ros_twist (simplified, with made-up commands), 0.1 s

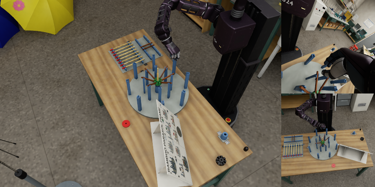R 434 12 295, 0 -2 -100, -52 85 -2, 15, tips 13 25 105, 20 53 106, 5 53 106, -8 34 55, -18 33 50. Base. Camera 889 922 1310, -14 -57 -81, -95 31 -6

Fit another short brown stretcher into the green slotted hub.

twist: {linear: {x: 0.010, y: -0.214, z: -0.114}, angular: {x: 0.12, y: -0.21, z: -0.14}}
gripper: {position: 0.015}
thumb: {thumb_x: 0.000, thumb_y: 0.000, thumb_z: 0.000}
index: {index_x: 0.000, index_y: 0.000, index_z: 0.000}
middle: {middle_x: 0.000, middle_y: 0.000, middle_z: 0.000}
ring: {ring_x: 0.000, ring_y: 0.000, ring_z: 0.000}
little: {little_x: 0.000, little_y: 0.000, little_z: 0.000}
cmd_vel: {linear: {x: 0.000, y: 0.000}, angular: {z: 0.00}}
